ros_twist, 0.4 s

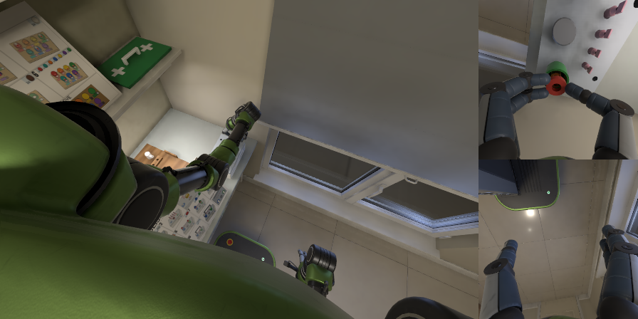R 152 -219 70, 11 0 -99, 99 0 11, 126, tips 0 -75 146, 12 74 147, -12 74 147. L 603 292 150, 0 1 -100, -21 98 1, 20, tips 0 18 129, 12 -19 131, -12 -20 130. Base. Head 25 62. Camera 91 27 991, 42 20 -88, 42 -91 0

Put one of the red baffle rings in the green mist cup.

right_twist: {linear: {x: 0.000, y: 0.000, z: 0.000}, angular: {x: 0.00, y: 0.00, z: 0.00}}
right_gripper: {position: 0.126}
right_thumb: {thumb_x: 0.000, thumb_y: 0.000, thumb_z: 0.000}
right_index: {index_x: 0.000, index_y: 0.000, index_z: 0.000}
right_middle: {middle_x: 0.000, middle_y: 0.000, middle_z: 0.000}
left_twist: {linear: {x: 0.000, y: -0.002, z: -0.015}, angular: {x: 0.00, y: 0.00, z: 0.00}}
left_gripper: {position: 0.015}
left_thumb: {thumb_x: 0.000, thumb_y: -0.003, thumb_z: -0.001}
left_index: {index_x: 0.000, index_y: 0.003, index_z: -0.002}
left_middle: {middle_x: 0.000, middle_y: 0.003, middle_z: -0.001}
cmd_vel: {linear: {x: 0.000, y: 0.000}, angular: {z: 0.000}}
head: {pan: 0.00, tilt: 0.00}
